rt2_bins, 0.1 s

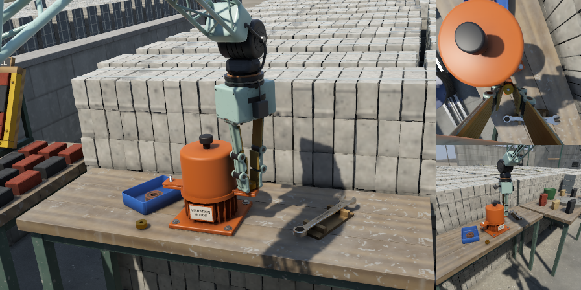R 1014 -168 915, 0 0 -100, 85 -52 0, 28. Camera -12 -505 1402, 87 35 -34, 35 -93 -7

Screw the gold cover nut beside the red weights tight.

0 128 128 128 128 128 98 255
